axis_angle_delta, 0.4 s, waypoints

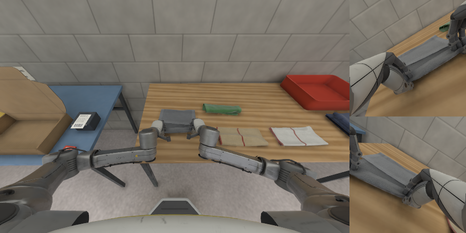R 561 -111 20, 21 14 -97, 98 0 21, 6, tips 17 41 135, 25 63 135, 7 62 136, -11 62 132. L 550 73 20, 21 -14 -97, -98 1 -21, 11, tips 16 -36 134, 25 -63 135, 6 -63 135, -12 -63 132. Base. Head 0 49. Camera 133 0 644, 66 0 -75, 0 -100 0

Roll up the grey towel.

right position: 0.1 0.0 -0.1; rotation: 0.01 -1.00 0.00 0.9; gripper: 0.0; thumb: 0.1 0.8 0.1; index: -0.1 -0.8 0.1; middle: 0.0 -0.9 0.0; ring: 0.0 -0.9 -0.1
left position: 0.1 0.1 -0.1; rotation: -0.01 -1.00 -0.01 0.8; gripper: 0.0; thumb: 0.1 -0.5 0.0; index: 0.0 0.9 0.0; middle: 0.0 0.6 0.0; ring: 0.0 0.9 -0.1
